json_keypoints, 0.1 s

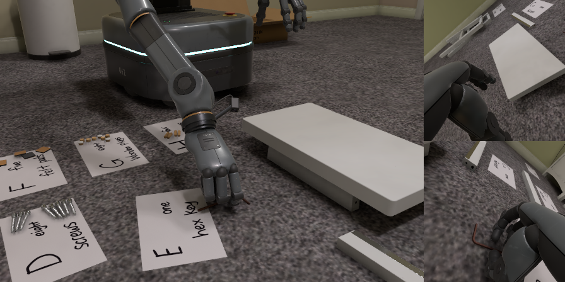R 694 -337 3, 9 0 -100, 95 -30 9, 5, tips 17 31 108, 25 61 109, 6 44 75, -13 41 67. L 438 33 263, 0 0 -100, -100 0 0, 96, tips 17 13 122, 29 -106 123, 6 -107 125, -18 -107 121. Camera 1165 -704 403, -73 54 -42, 59 80 -1
{"right": {"points": [683.2, -336.0, 122.6, 682.5, -332.8, 2.0, 705.9, -340.2, 4.2], "thumb": [17.2, 31.2, 107.8], "index": [25.2, 61.3, 109.2], "middle": [5.6, 43.6, 74.8], "ring": [-13.1, 40.5, 66.6]}, "left": {"points": [438.4, 32.9, 382.8, 380.4, 33.0, 262.8, 496.4, 33.0, 262.8], "thumb": [16.9, 12.6, 122.0], "index": [29.1, -106.0, 123.5], "middle": [5.6, -106.9, 124.6], "ring": [-18.0, -107.0, 121.0]}}

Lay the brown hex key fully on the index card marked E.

{"right": {"points": [682.8, -336.1, 115.8, 682.0, -333.0, -4.8, 705.8, -340.5, -2.6], "thumb": [17.0, 31.5, 107.7], "index": [25.3, 60.8, 109.3], "middle": [5.6, 43.6, 74.0], "ring": [-13.3, 40.8, 65.9]}, "left": {"points": [438.4, 33.0, 382.7, 380.4, 33.1, 262.7, 496.4, 33.1, 262.7]}}
